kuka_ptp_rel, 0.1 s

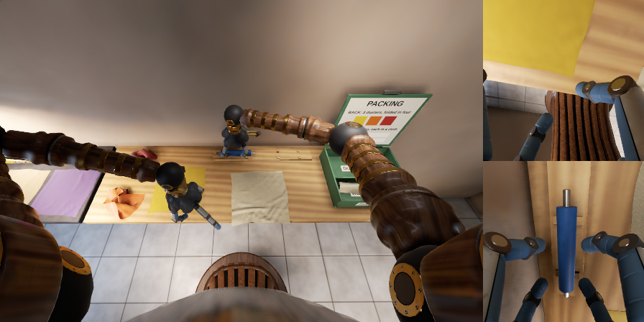R joints 19 66 -96 83 -123 78 114, 724 31 74, 17 0 -98, -69 71 -12, 79, tips 0 -49 179, 49 0 179, 0 50 179, -50 0 179. L joints 55 87 -131 139 -125 67 59, 381 215 98, -1 0 -100, 83 -56 0, 56, tips 0 38 179, 145 0 159, 0 -37 178, -147 0 157. Torso joints 459. Base. Head 0 56. Camera 109 2 871, 55 0 -83, 0 -100 0

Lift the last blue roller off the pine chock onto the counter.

R: PTP_REL {A1 -0.08, A2 -0.23, A3 -0.14, A4 -0.37, A5 -0.17, A6 -0.31, A7 -0.12}
R: GRIP(79.1)
L: GRIP(55.8)
